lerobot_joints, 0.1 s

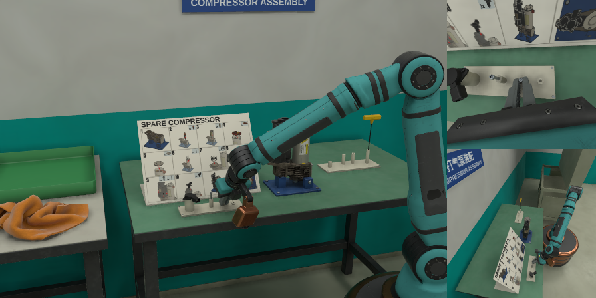R joints -61 7 117 -44 45 -92, 474 530 769, 57 3 -82, 5 -100 0, 7. Camera -814 1163 1444, 85 -42 -32, -44 -90 0
{"j1.pos": -61.4, "j2.pos": 6.8, "j3.pos": 117.4, "j4.pos": -43.9, "j5.pos": 44.8, "j6.pos": -92.3, "grip.pos": 6}

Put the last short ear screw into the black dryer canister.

{"j1.pos": -61.4, "j2.pos": 6.2, "j3.pos": 116.7, "j4.pos": -43.0, "j5.pos": 45.8, "j6.pos": -93.6, "grip.pos": 0}
